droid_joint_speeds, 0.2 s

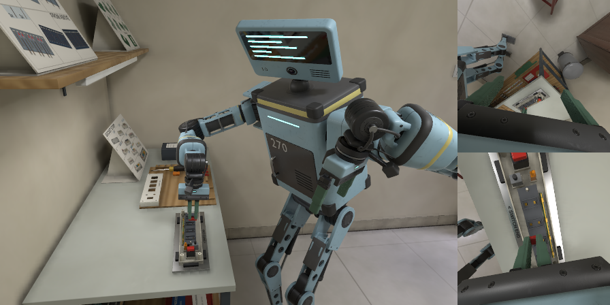R joints 86 31 -84 104 -115 83 7, 462 -102 82, 10 7 -99, 91 -42 6, 11. L joints 10 94 34 119 116 -99 -44, 341 401 363, 4 -25 -97, 98 18 0, 110. Torso joints 464. Base. Camera 881 819 715, -49 -79 -35, -85 52 2

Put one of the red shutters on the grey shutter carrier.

[0.05, -0.60, 0.02, -0.70, -0.02, -0.05, -0.10, 1.00, 0.00, 0.00, 0.00, 0.00, 0.00, 0.00, 0.00, 0.00, 0.000, 0.000, 0.000, 0.00]
